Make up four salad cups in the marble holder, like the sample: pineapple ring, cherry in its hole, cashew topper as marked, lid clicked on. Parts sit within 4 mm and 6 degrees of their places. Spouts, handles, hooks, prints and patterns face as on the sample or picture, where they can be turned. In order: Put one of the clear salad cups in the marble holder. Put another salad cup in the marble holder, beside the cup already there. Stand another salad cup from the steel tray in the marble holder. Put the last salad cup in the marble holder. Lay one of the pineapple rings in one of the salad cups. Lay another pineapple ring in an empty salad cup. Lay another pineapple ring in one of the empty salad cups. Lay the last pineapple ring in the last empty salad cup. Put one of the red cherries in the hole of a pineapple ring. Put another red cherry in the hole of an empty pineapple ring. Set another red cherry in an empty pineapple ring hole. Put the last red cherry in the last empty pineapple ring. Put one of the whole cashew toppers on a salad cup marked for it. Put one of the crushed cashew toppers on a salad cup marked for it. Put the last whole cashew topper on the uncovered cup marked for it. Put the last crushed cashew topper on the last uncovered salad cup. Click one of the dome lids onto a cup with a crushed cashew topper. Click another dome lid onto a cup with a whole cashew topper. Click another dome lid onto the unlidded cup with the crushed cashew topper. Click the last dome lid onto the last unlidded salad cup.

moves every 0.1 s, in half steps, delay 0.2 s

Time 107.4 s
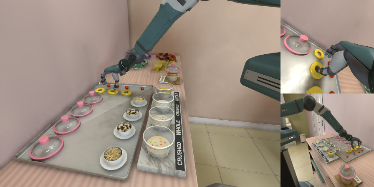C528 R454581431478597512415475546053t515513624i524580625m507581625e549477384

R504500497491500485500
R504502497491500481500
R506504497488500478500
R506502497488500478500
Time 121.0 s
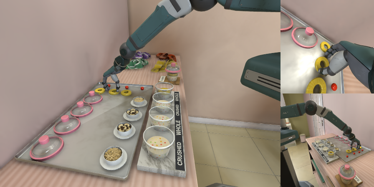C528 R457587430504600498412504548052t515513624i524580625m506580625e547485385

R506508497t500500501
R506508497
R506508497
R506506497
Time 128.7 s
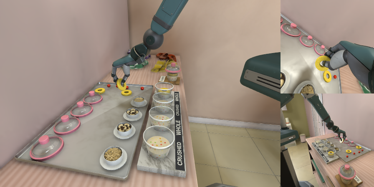C528 R476564395484599506408483534001t516540623i524557624m507557624e560445368

R544492405501484504500
R544492405501484504500
R545492402501484504500
R545490402501482504500
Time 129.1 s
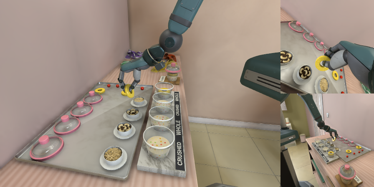C528 R486562374480598505405479523001t516540623i524557624m507557624e564438359

R545490402501482504500
R545492402499480504500
R543492403499480504500
R544492405499478506500
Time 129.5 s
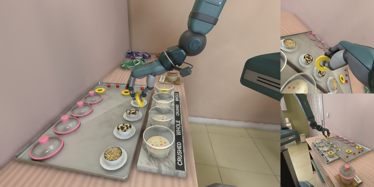C528 R496560354476597503403475509001t516540623i524557624m507556624e568433350

R542494409499478506500
R538498418499480504500
R532504431498484502500
R524518445498486502500
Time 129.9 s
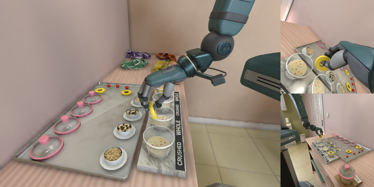C528 R505559335471596499404471494001t516540623i524557624m507556624e570431342

R519534458498490500500
R510546476
R502548489500498500500
R500542498
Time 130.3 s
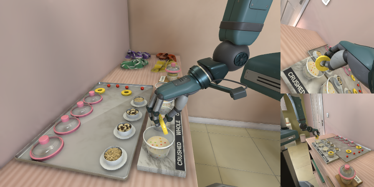C528 R509565326471596496405471487001t516540623i524557624m507556624e565436337

R500532500
R498524498
R493518497
R493510497500500500500
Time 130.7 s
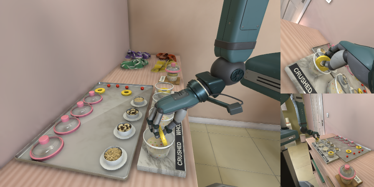C528 R508573325471596496405471487001t516540623i524557624m507556624e558443336

Rt500496500i500502500m500504500
Rt499494501i500503501m500504501
Rt499494502i500504501m500504501
Rt499495502
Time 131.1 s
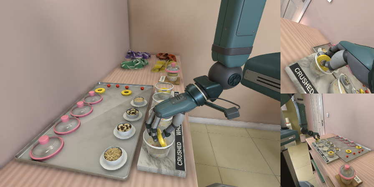C528 R507574325471596496405471487006t516538623i524558624m507559624e557444336

Rt500497501
R500500500500500502500
R498502500499500504500
R496504499499500504500
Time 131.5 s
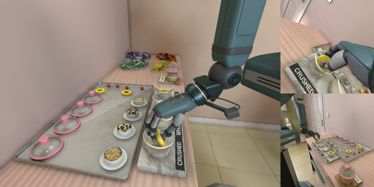C528 R507574325470595496406470487012t515533624i524561625m507561625e557444336

R496504499499500504500
R498502500499500504500
R498502500499500504500t500499500
R496502501501500506500t500498500
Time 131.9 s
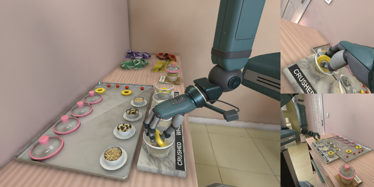C528 R506575325467594495407467487013t515533624i524561625m507561625e555446336

R496504499501500504500t500494500i500504500m500504500
hold
Rt500494500
Rt499494500
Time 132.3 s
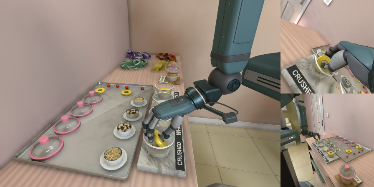C528 R505575325465593495408464487018t516531624i524564625m507564625e554448336

hold
Rt499495501
hold
hold
R502498502t499495502
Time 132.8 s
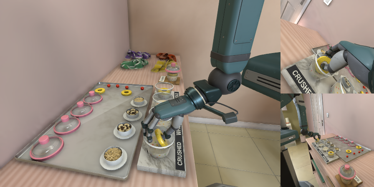C528 R505575325465593495408464487020t515529623i524565625m507565625e554448336

R504494501
R504494501t500497501
R502496502t500501500
Rt501503499
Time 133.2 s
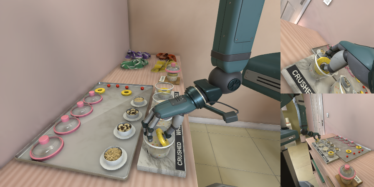C528 R506574325465593495407465487025t514525625i524565625m507565625e555447336

Rt501504499
hold
Rt500501500
Rt500504500i500496500m500496500
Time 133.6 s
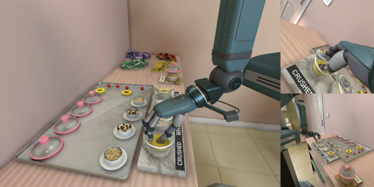C528 R506574325465593495407464487022t515528624i524565625m507565625e555447336

R500504500499500504500t500504500
R500510502t500504500i500496500m500495500
R498514502499500504500t500502500i500499500m500499500
R498512502t500505498i500498499m500498499
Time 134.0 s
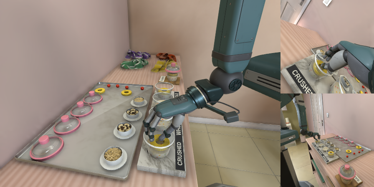C528 R506575325463593495408463487013t515532624i524561625m507561625e553448336

R500508502t500501500i500499500m500499500
R502506502500500500500t500504499i500498499m500498499
Ri500498500m500498500
R500500500t500497501i500502501m500501501
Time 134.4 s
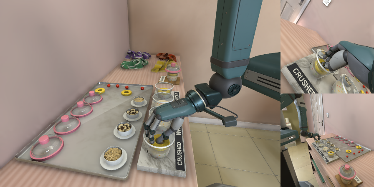C528 R506577326462592495409461488009t515536624i524559625m507559625e551451336

Rt500500501i500501500m500500501
Rt500497501i500501500m500501500
Rt500499500
R500500500501500504500t500503499i500499500m500498499
R498500498499500506500t500502500i500498500m500499500
R497500496499500506500t500503500i499500500
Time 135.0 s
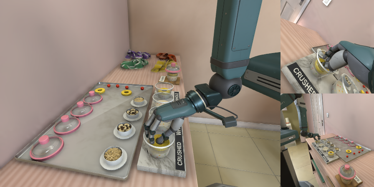C528 R506577326461592495409460488009t515535624i524560625m507559625e551452336

R497500496499500508500t500505499i500499500m500498500
R498500498499500508500t500499500m500500501
R498500498499500508500t500501500m500499500
R498500498499500506500t500497501m500501500
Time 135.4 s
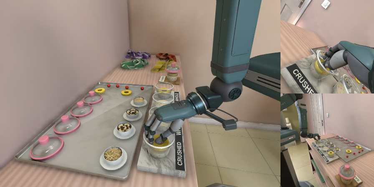C528 R505577325456589494411455488004t516539623i524558625m507557625e549454335

R498500498499500504500
hold
hold
R502498502
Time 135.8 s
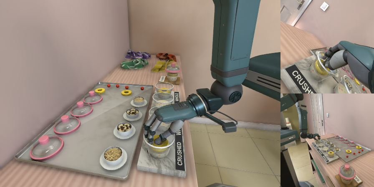C528 R504577325453588493413452488006t515537624i524558625m507558625e548456335

R504492501
R504476501
R502460502
R497450507500502500500
R489446518500504500500t500493500i500506500m500506500
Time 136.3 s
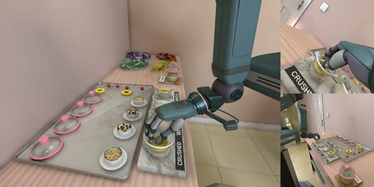C528 R505573325453588493413452488007t515536624i524558625m507558625e552451335

R473462543500510498500t500491500i500508500m500508500
R455480567499516496500
R446496581501520494500
R443504588501520494500t500499500
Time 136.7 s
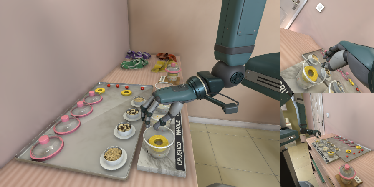C528 R501564332453588496412453493019t515530624i524564625m507564625e558443341

R444506592501520494500
R444506594501520494500
R442506594499518496500
R442508594499518496500
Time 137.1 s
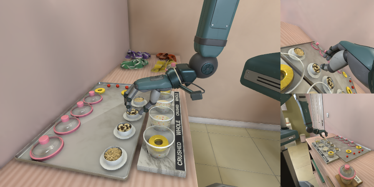C528 R488565350458591503410458507023t515528624i524566625m507566625e557444351

R444508594499516496500
R444506594501516494500
R442506594501514494500
R444506594499514496500
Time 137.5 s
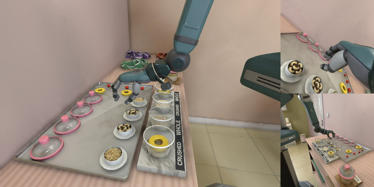C528 R475567370462592507410461519023t515528624i524566625m507566625e554448359

R444506594499514496500
R442506594499512496500
R444506592499512496500
R444508592499512496500
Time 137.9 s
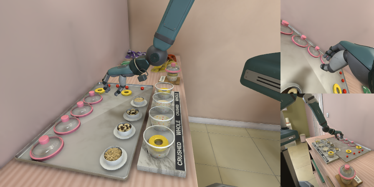C528 R463568391467594510411465528023t515528624i524566625m507566625e551456368

R442508594499510496500
R444506592499510496500
R444506592499510494500
R443508590497508494500
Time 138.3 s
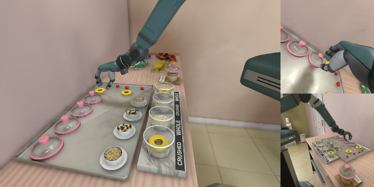C528 R450570411471595512412469536023t515528624i524566625m507566625e548467376

R446512583499508496500
R454516573500506498500
R470526548500504500500
R486534523
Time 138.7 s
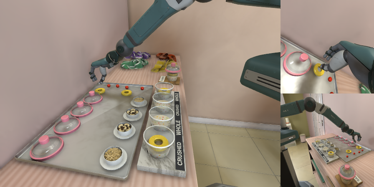C528 R438572430477597511413474542023t515528624i524566625m507566625e545487382

R495534507
R498528500
R500518500500500502500
R502510500
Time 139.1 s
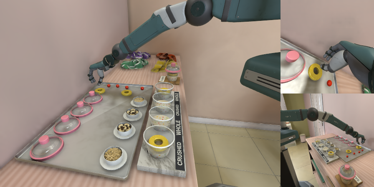C528 R435579434477597512414474543023t515528624i524566625m507566625e545497383

hold
hold
hold
R500512500
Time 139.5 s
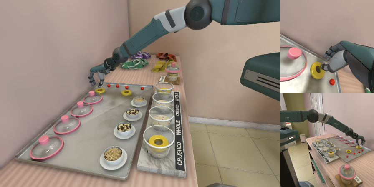C528 R435581434476596512414474544023t515528624i524566625m507566625e545498384

R500522498
R502526498
R506520497
R515510493
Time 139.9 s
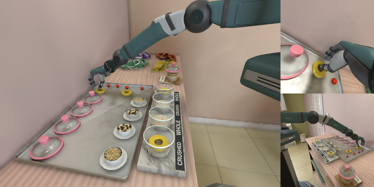C528 R435585434476596512414474543023t515528624i524566625m507566625e545502383

R524502487t500494500i500506500m500506500
R528498487t500485500i500515500m500515500
R530498486
R530496486i500508500m500508500
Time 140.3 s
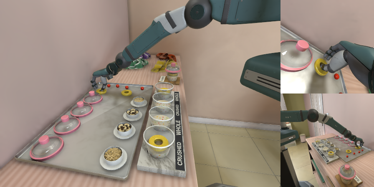C528 R440586432476596512414473543036t515522625i524573625m507573625e545495383

R528496485
R526496487
R522498488
R513498494
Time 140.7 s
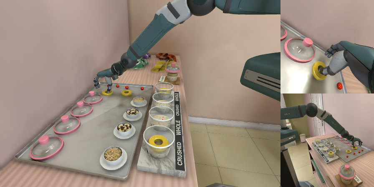C528 R446585429476596512414473543052t515513624i524580625m507580625e546486383

R504496497
R502486500
R504476499
R504480499497500496500
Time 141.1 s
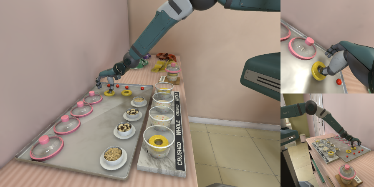C528 R448584428476596512414473543053t515513624i524580625m507580625e546483383

R502490500497500494500
R502498500497500492500
R502500500496500491500
R502502498494500489500
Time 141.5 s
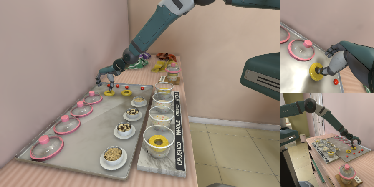C528 R448582428480597510413477544053t515513624i524580625m507580625e547480383

R504504497494500487500
R506506497491500481500
R508506497490500477500
R508506497490500479500
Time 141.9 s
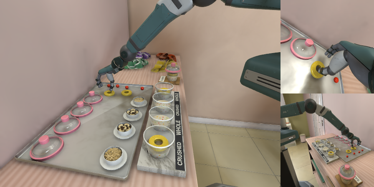C528 R450582427490599505411489545053t515513624i524580625m507580625e546482383

R508504497491500485500
R506502497494500491500
R504500499497500494500
hold
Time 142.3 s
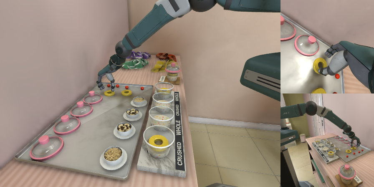C528 R452584426502600498411503545053t515513624i524580625m507580625e546485383

hold
hold
R498504500
R498508498
R498512498
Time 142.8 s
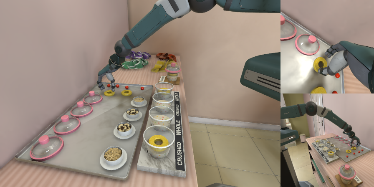C528 R452584426503600498411504545053t515513624i524580625m507580625e546486383

R500514500
R500514500
R500510500
R502508500t500501500
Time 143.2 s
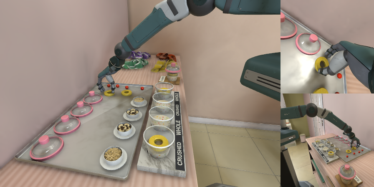C528 R451587426503600498411504545053t515512624i524580625m507580625e545489383

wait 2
R502508500
R504508499
R506508497
R506506497
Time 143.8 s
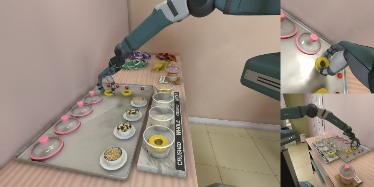C528 R452587426504600498411504545052t515513624i524580625m507580625e545489383

R506506497
R504506499
R504504499
R502504500
